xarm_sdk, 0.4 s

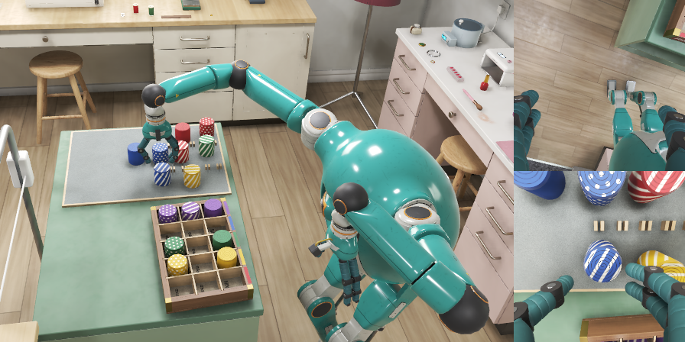R 518 -481 113, -2 1 -100, -98 22 2, 56, tips 0 -37 145, 12 36 146, -12 36 147. L 330 251 247, -1 -1 -100, 0 -100 1, 126, tips 0 75 145, 12 -74 147, -12 -74 147. Base. Camera 915 924 1242, -37 -68 -63, -90 43 6
right.set_servo_cartesian([517.5, -480.6, 112.6, 178.9, 0.1, -102.6])
right.set_gripper_position(381)
right.move_thumb(0.0, -37.2, 145.4)
right.move_index(11.5, 36.3, 146.3)
right.move_middle(-11.5, 36.5, 146.6)
left.set_servo_cartesian([329.7, 251.1, 247.4, 179.7, 0.4, 0.0])
left.set_gripper_position(850)
left.move_thumb(0.0, 75.1, 145.4)
left.move_index(11.5, -74.0, 146.6)
left.move_middle(-11.5, -74.0, 146.6)
base.move(0.0, 0.0, 0.0)

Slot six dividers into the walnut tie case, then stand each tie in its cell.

right.set_servo_cartesian([512.4, -483.9, 92.5, 178.9, 0.0, -102.7])
right.set_gripper_position(445)
right.move_thumb(0.0, -42.2, 145.4)
right.move_index(11.5, 41.3, 146.3)
right.move_middle(-11.5, 40.5, 146.6)
left.set_servo_cartesian([329.9, 251.0, 247.5, 179.7, 0.4, 0.0])
